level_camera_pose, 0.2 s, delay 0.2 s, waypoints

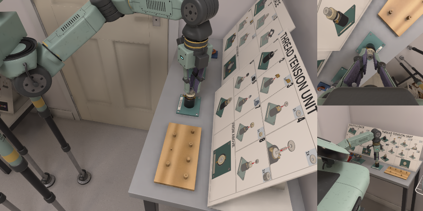R 96 441 534, 0 100 0, -90 0 -44, 16. Camera 529, -1 70 71, 100 2 0
R524610383500600500410500456016

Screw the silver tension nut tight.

R524610384500600500409500459011
